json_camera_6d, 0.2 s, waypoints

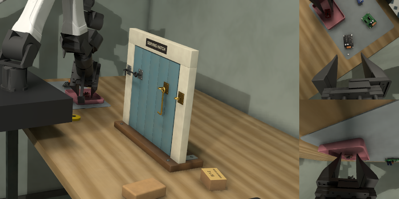R -228 -17 1611, -6 47 88, -100 -9 -2, 44. L -298 -170 1791, -10 98 -15, -99 -10 0, 70. Camera 483, 9 -95 -29
{"right": {"position": [-0.228, -0.017, 1.611], "rotation": [-0.072, 0.878, -0.473, -0.996, -0.092, -0.019], "gripper": 0.044}, "left": {"position": [-0.298, -0.170, 1.791], "rotation": [0.015, -0.149, -0.989, -0.995, -0.100, 0.000], "gripper": 0.070}}

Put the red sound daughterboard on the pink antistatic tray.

{"right": {"position": [-0.225, -0.043, 1.593], "rotation": [-0.072, 0.878, -0.473, -0.996, -0.092, -0.019], "gripper": 0.044}, "left": {"position": [-0.299, -0.170, 1.791], "rotation": [0.018, -0.158, -0.987, -0.995, -0.101, -0.002], "gripper": 0.070}}
